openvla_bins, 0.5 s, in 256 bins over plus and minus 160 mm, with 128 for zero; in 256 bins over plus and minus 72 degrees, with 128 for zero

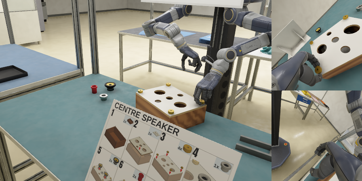R 307 -122 1338, -1 91 41, 97 11 -23, 50, tips 14 14 124, 23 79 125, 6 80 125, -10 40 66, -22 39 59. L 313 48 1121, -1 91 41, 82 -23 53, 27, tips 15 -25 124, 23 -67 125, 6 -68 125, -10 -40 64, -22 -40 57. Base. Camera 1433, 1 -91 -41

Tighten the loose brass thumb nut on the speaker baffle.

128 128 128 128 128 128 135 128 128 128 128 128 128 128 128 128 128 128 128 128 128 128 128 128 127 128 72 104 70 128 127 128 128 128 128 128 128 128 128 128 129 128 128 129 128 128 128
